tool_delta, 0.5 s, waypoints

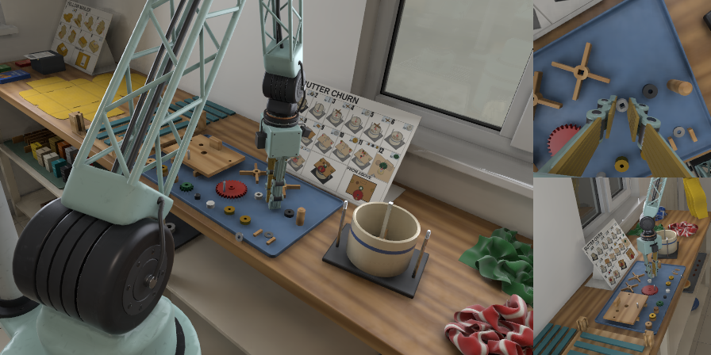R 64 685 990, 0 100 0, 24 0 -97, 23. Base. Camera 716, 3 53 85, 100 -7 0

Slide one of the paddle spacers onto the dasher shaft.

R500500483500500500477 B500500500
